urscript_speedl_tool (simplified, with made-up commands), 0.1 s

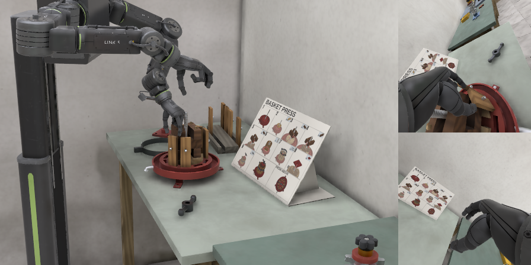R -7 398 1654, 22 96 17, 92 -26 29, 59, tips 12 4 105, 20 75 105, 6 75 106, -9 34 55, -18 33 50. L -90 660 2058, 0 100 -1, -82 0 58, 27, tips 13 -12 105, 12 -66 105, 6 -37 53, -8 -35 47, -18 -34 43. Base. Camera 847, 0 31 95, 100 -1 0

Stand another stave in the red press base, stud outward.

right: speedl(in_tool([0.000, 0.000, 0.000, 0.00, 0.00, 0.00]), a=5)
right: rq_move(69)
right: set_thumb([0.000, 0.000, 0.000])
right: set_index([0.000, 0.000, 0.000])
right: set_middle([0.000, 0.000, 0.000])
right: set_ring([0.000, 0.000, 0.000])
right: set_little([0.000, 0.000, 0.000])
left: speedl(in_tool([-0.084, -0.061, -0.198, 0.00, -0.01, -0.67]), a=5)
left: rq_move(169)
left: set_thumb([0.000, 0.000, 0.000])
left: set_index([0.000, 0.000, 0.000])
left: set_middle([0.000, 0.000, 0.030])
left: set_ring([0.001, 0.003, 0.024])
left: set_little([0.000, 0.010, 0.020])
set_base([0.000, 0.000, 0.00])
